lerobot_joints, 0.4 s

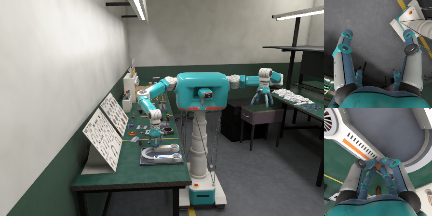R joints 63 57 -64 68 -96 81 -68, 550 -402 849, 0 0 -100, 1 -100 0, 11, tips 0 -11 123, 12 0 123, 0 13 123, -12 0 123. L joints 65 81 -39 114 -78 107 -40, 394 360 1071, 0 0 -100, 0 -100 0, 126, tips 0 73 123, 73 0 123, 0 -73 123, -73 0 123. Torso joints 436. Base. Camera 1872 -388 1516, -96 2 -30, 3 100 -2
{"right_j1.pos": 62.7, "right_j2.pos": 57.3, "right_j3.pos": -63.8, "right_j4.pos": 68.1, "right_j5.pos": -96.4, "right_j6.pos": 81.0, "right_j7.pos": -68.4, "right_grip.pos": 8, "right_thumb_x.pos": 0.0, "right_thumb_y.pos": -11.2, "right_thumb_z.pos": 123.3, "right_index_x.pos": 11.9, "right_index_y.pos": 0.0, "right_index_z.pos": 122.9, "right_middle_x.pos": 0.0, "right_middle_y.pos": 12.9, "right_middle_z.pos": 123.2, "right_ring_x.pos": -12.4, "right_ring_y.pos": 0.0, "right_ring_z.pos": 123.3, "left_j1.pos": 64.9, "left_j2.pos": 80.7, "left_j3.pos": -38.8, "left_j4.pos": 113.5, "left_j5.pos": -77.7, "left_j6.pos": 106.6, "left_j7.pos": -39.8, "left_grip.pos": 100, "left_thumb_x.pos": 0.0, "left_thumb_y.pos": 72.7, "left_thumb_z.pos": 123.1, "left_index_x.pos": 72.8, "left_index_y.pos": 0.0, "left_index_z.pos": 123.1, "left_middle_x.pos": 0.0, "left_middle_y.pos": -72.8, "left_middle_z.pos": 123.1, "left_ring_x.pos": -72.8, "left_ring_y.pos": 0.0, "left_ring_z.pos": 123.1, "t1.pos": 436.3, "forward.pos": 0.0, "left.pos": 0.0, "turn_left.pos": 0.0}

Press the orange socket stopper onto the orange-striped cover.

{"right_j1.pos": 62.8, "right_j2.pos": 57.2, "right_j3.pos": -63.8, "right_j4.pos": 67.8, "right_j5.pos": -96.4, "right_j6.pos": 81.0, "right_j7.pos": -68.5, "right_grip.pos": 9, "right_thumb_x.pos": 0.0, "right_thumb_y.pos": -12.6, "right_thumb_z.pos": 123.3, "right_index_x.pos": 12.0, "right_index_y.pos": 0.0, "right_index_z.pos": 123.0, "right_middle_x.pos": 0.0, "right_middle_y.pos": 13.5, "right_middle_z.pos": 123.2, "right_ring_x.pos": -12.8, "right_ring_y.pos": 0.0, "right_ring_z.pos": 123.3, "left_j1.pos": 64.9, "left_j2.pos": 80.6, "left_j3.pos": -38.8, "left_j4.pos": 113.5, "left_j5.pos": -77.7, "left_j6.pos": 106.6, "left_j7.pos": -39.8, "left_grip.pos": 100, "left_thumb_x.pos": 0.0, "left_thumb_y.pos": 72.7, "left_thumb_z.pos": 123.1, "left_index_x.pos": 72.8, "left_index_y.pos": 0.0, "left_index_z.pos": 123.1, "left_middle_x.pos": 0.0, "left_middle_y.pos": -72.8, "left_middle_z.pos": 123.1, "left_ring_x.pos": -72.8, "left_ring_y.pos": 0.0, "left_ring_z.pos": 123.1, "t1.pos": 436.2, "forward.pos": 0.0, "left.pos": 0.0, "turn_left.pos": 0.0}
